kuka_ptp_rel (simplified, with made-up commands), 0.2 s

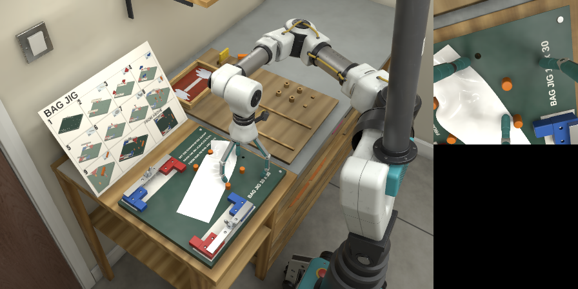R joints 103 30 -85 116 -85 94 135, 418 -11 32, -3 2 -100, -65 76 4, 117, tips 0 -66 200, 55 32 200, -57 33 200. Torso joints 195. Base. Camera 56 705 1004, 36 -57 -73, -85 -53 -1

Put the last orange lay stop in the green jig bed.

PTP_REL {A1 0.75, A2 -0.09, A3 0.62, A4 -0.22, A5 0.99, A6 0.64, A7 -0.01}
GRIP(127.7)
SET_thumb({thumb_x 0.0, thumb_y -5.6, thumb_z -1.0})
